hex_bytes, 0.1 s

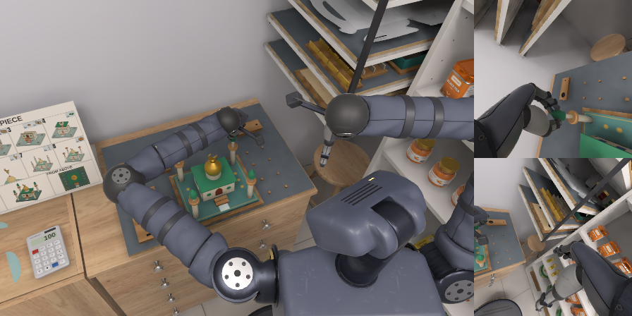R 233 633 536, 0 100 0, 47 0 88, 96, tips 15 -12 123, 21 106 124, 4 106 125, -13 107 122, -28 104 102. L 7 888 789, -21 96 17, -45 6 -89, 13, tips 15 -30 125, 24 -59 126, 6 -58 125, -10 -43 56, -22 -42 51. Base. Camera 1077, 2 79 61, 100 -2 0

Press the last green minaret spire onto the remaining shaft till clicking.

8008008008008008000008008008008008008008008008008008008008008008008068057F980F8187FBFFF800800800800800800800800800800800800800800800800800800
